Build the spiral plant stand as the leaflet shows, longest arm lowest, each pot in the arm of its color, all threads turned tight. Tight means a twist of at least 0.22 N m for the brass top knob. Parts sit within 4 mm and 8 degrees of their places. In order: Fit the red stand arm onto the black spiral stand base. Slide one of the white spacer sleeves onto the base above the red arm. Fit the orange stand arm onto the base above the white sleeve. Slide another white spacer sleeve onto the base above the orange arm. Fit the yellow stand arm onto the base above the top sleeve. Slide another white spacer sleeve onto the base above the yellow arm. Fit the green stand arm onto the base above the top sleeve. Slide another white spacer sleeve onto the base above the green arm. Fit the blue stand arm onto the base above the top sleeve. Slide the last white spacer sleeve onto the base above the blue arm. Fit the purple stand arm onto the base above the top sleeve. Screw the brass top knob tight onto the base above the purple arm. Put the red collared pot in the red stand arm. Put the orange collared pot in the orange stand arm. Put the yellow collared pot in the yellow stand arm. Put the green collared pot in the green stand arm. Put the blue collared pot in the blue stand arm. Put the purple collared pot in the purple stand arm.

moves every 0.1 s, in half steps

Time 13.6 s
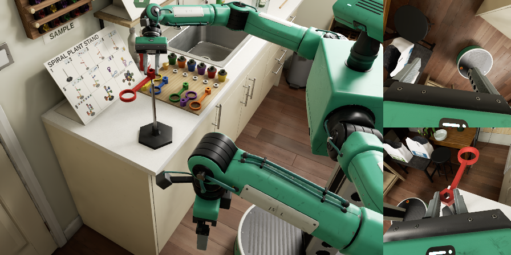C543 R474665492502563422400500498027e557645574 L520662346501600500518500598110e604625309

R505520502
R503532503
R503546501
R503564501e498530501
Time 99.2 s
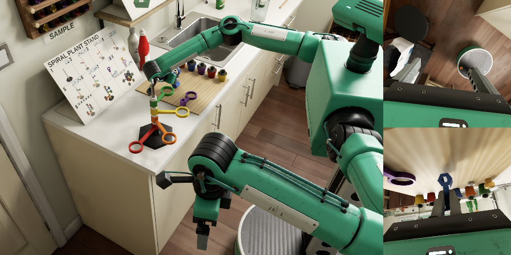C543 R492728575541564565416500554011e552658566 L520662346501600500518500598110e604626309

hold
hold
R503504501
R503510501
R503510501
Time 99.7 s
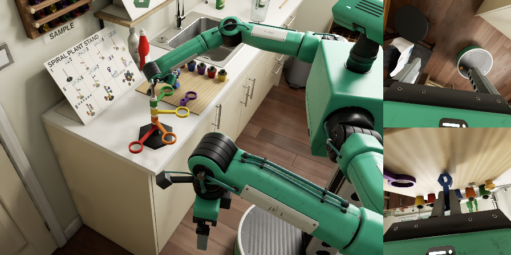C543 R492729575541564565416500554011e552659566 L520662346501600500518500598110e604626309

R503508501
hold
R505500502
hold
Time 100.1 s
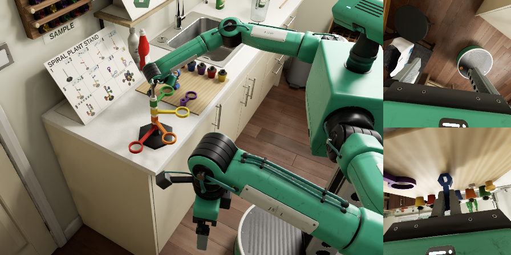C543 R492730575541564565416500554011e552659566 L520662346501600500518500598110e604625309

R503498503500502500500
hold
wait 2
R504500501
R503502501
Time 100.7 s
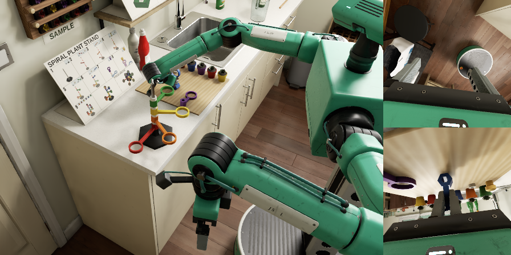C543 R492730575542564564416500555011e552660566 L520662346501600500518500598110e604625309

R503504501
R503498501
hold
hold
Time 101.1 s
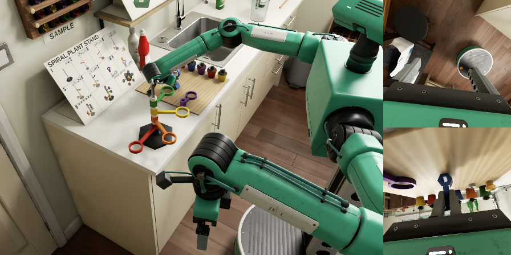C543 R492730575542564564416500555011e552660565 L520663346501600500518500598110e604625309

hold
hold
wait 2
R503500501500500500540
R503500501500500500540
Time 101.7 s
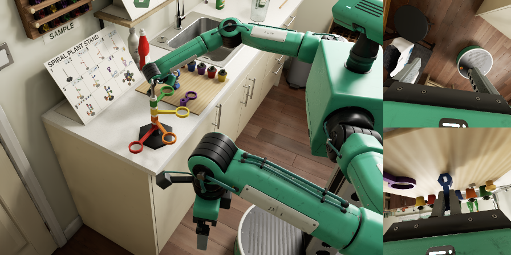C543 R492730575542564564416500555017e552660565 L520662346501600500518500598110e604625309

R504500501500500500540
R505498502500500500539
R503498503
hold
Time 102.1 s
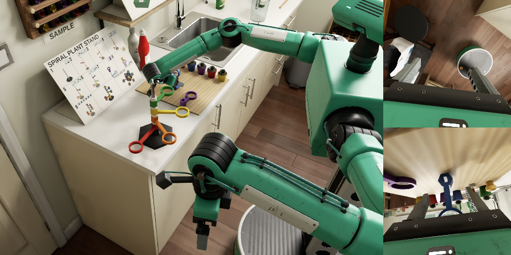C543 R492730575542564564416500555077e552660565 L520662346501600500518500598110e604626309

R503498501499500503500
R503494501490500508500
R503486503476500515500
R504478505452500527500
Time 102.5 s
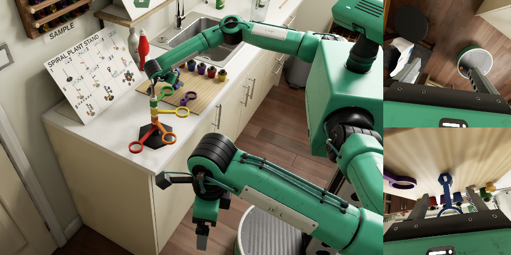C543 R492730575539568561416499555077e555657571 L520663346501600500518500598110e604626309

R506474506436500540500
R506474504424500548500
R504480501416500551500
R501488497414500551500
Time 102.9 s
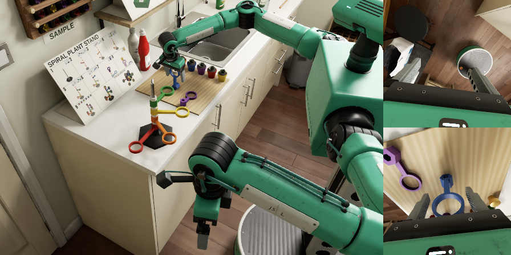C543 R493725575509599514416500554077e575653598 L520662346501600500518500598110e604626309

R499496498414500551500
R499504498413500554500
R500510500415500553500
R503516503418500550500
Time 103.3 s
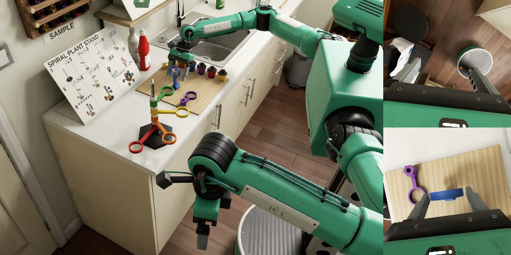C543 R492726575472585456416500554077e599667614 L520662346501600500518500598110e604626309

R502518506425502546500
R502518506442502535500e539570503
R502514506464502523500
R501506502481500513500
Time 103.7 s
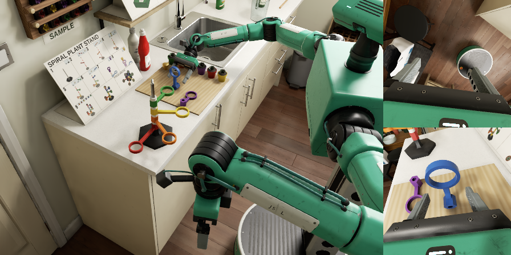C543 R492729576454551427416500554077e609681616 L520662346501600500518500598110e604625309

hold
hold
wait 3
R502500499
hold
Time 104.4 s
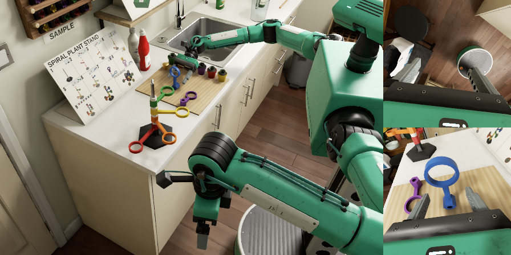C543 R492730576453547426416500554077e609683616 L520662346501600500518500598110e604625310

hold
R502498499
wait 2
R501498497500500500460
R498498494500500500460
R498498494500500500460
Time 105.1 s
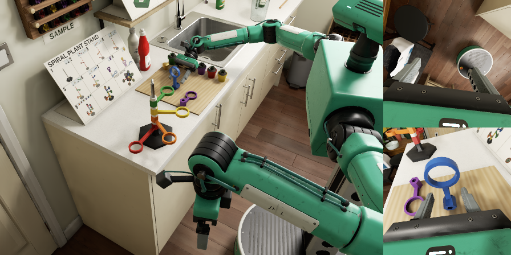C543 R492730575453547426416500554047e609683616 L520662346501600500518500598110e604625309

R499498496500500500460
R502498499500500500471
hold
R503498501
R502496499
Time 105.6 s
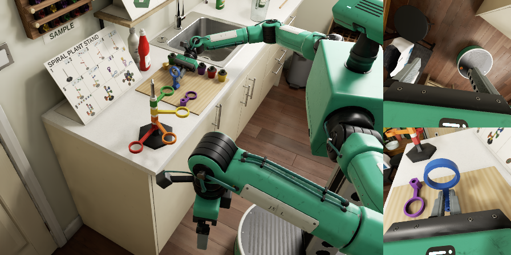C543 R492730575453548426416500554011e609683616 L520662346501600500518500598110e604625309

R502486499
R502476499504502499500
R500476500516504490500
R499486498531506480500
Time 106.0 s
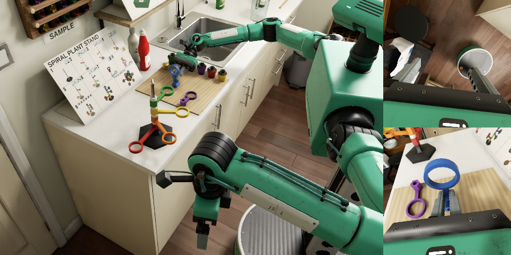C543 R491726575453552429417501555011e609680617 L520662346501600500518500598110e604625309

R497492497551508465500
R494498496566512453500
R493502498576514446500
R494510500579516440500
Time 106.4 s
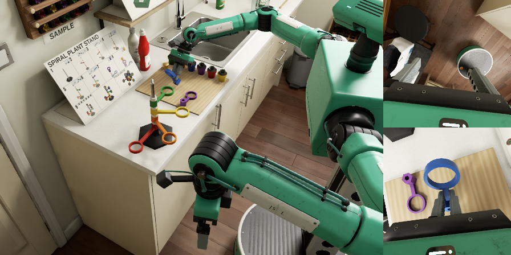C543 R490726574472589463421501562011e596664613 L520662346501600500518500598110e604625309

R494518502579518436500
R494524502577518435500e351460372 Le496498501
R496526501568514440500e361484358
R497526499555512447500
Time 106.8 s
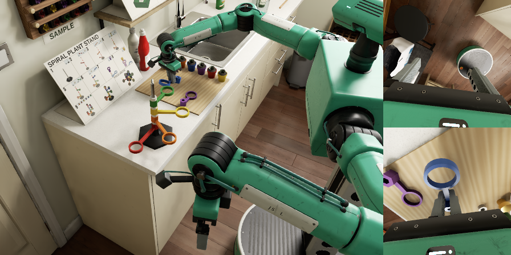C543 R488731575516598515430500571011e568655590 L520662346501600500518500598110e604626309

R501530497538508463500
R505536496522504477500
R507536502
R504530501501500497500
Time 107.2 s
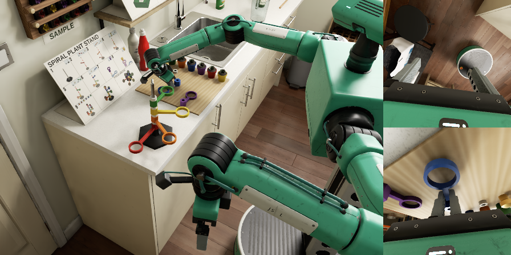C543 R488738574535588532433500574011e557661575 L520663346501600500518500598110e604626309

R504516501
hold
hold
hold
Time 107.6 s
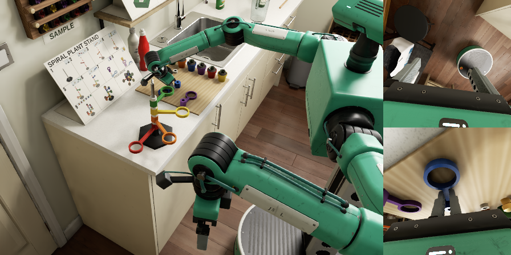C543 R488740574535588532433500574011e556662574 L520662346501600500518500598110e604626309

hold
R503500501500500500519
hold
hold
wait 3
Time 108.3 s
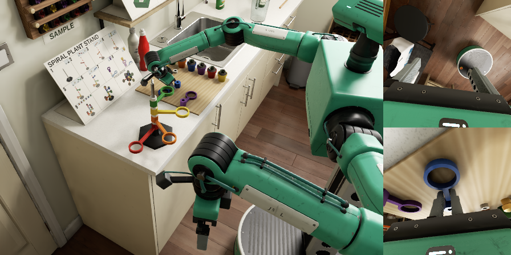C543 R488740574535588532433500574025e556662574 L520662346501600500518500598110e604626309

hold
hold
R503496501
R503486503
R505472502498502501500
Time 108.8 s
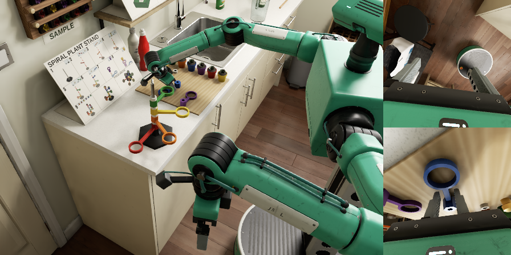C543 R488739574535588532433500574030e556662574 L520662346501600500518500598110e604626309

R508456504494510506500
R511444507488520515518
R518446515480534526500
R521458518475546536500
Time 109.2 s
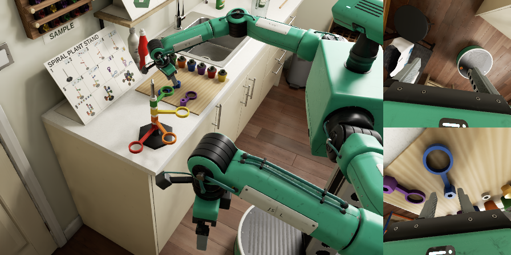C543 R490729575529594520444499583048e563655584 L520663346501600500518500598110e604626309

R524478521477550542500
R520494521480548541500
R517506517485536531500
R510510511492522520500
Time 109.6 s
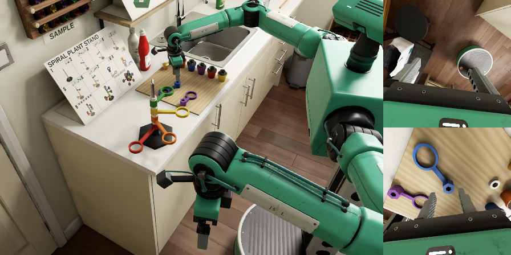C543 R494727579504600501474500597048e580654602 L520662346501600500518500598110e604626309

R506506506497510510500
hold
R503498501
R502498499500500500500
R503500501
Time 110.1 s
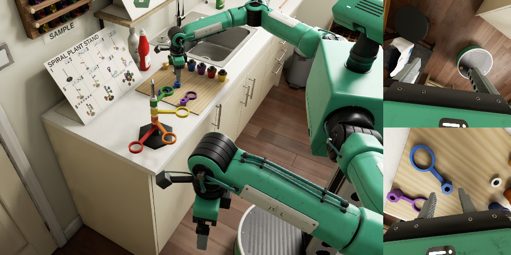C543 R494728580500600500479500598048e583655605 L520662346501600500518500598110e604626309

R503508501
R503520501
R502536499
R502546499
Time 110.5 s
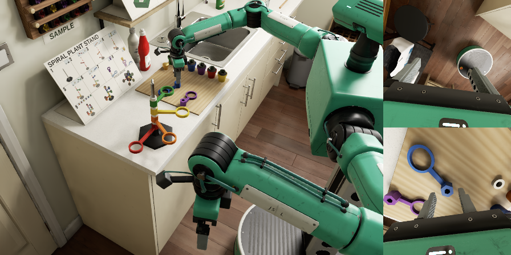C543 R494731580500600500479500598048e582657604 L520662346501600500518500598110e604626309

R503540501
R503524501
R504512501
hold
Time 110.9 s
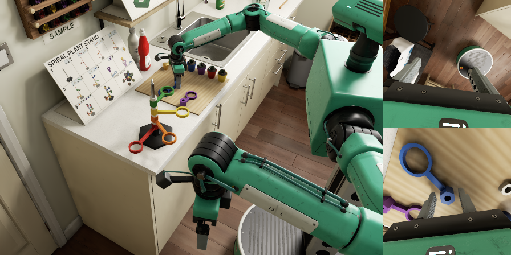C543 R494739580500600500478500598048e581660604 L520662346501600500518500598110e604626309

R503498501
hold
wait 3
R503496501
hold
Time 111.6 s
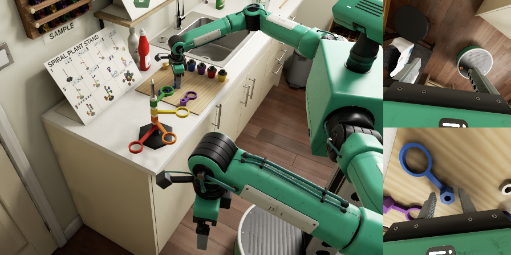C543 R494739580500600500478500598048e581660604 L520662346501600500518500598110e604626309

hold
hold
R503500501500500500460
R503500501500500500460
R503498501500500500460
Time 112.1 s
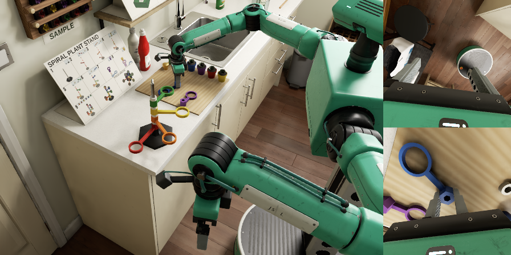C543 R494739580500600500478500598027e581660604 L520662346501600500518500598110e604626309

R503498501500500500490
R503490501500500500490
R503476501500500500490
R500448494500504500500e497474499 Le499494503
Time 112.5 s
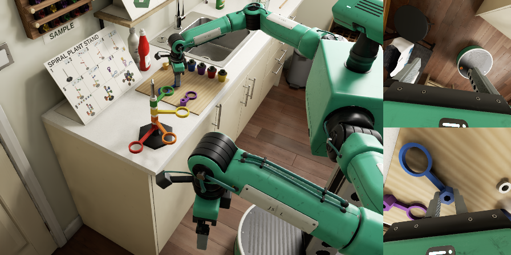C543 R494735580501600500479500598027e582659604 L520662346501600500518500598110e604626309

R498420484500508500500e496458495
R494402464500518500500
R489398438500530500500
R483404417500540500500
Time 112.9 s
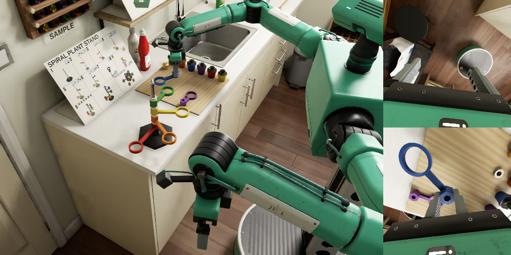C543 R492716570500600500495500600027e580650602 L520662346501600500518500598110e604626310

R481416403500546500500
R479422399500550500500
R481422398500552500500
R483420404500554500500
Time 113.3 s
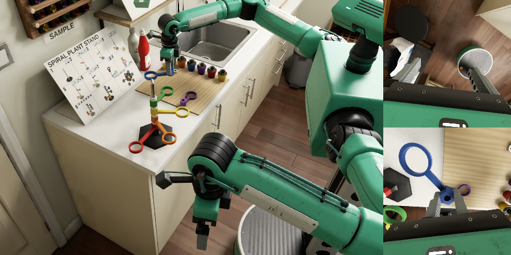C543 R487699549501600501532499595027e571641592 L520662346501600500518500598110e604626310

R484416406498554501500
R483414409498554501500
R481410411500554500500e463448424
R482410413500556500500
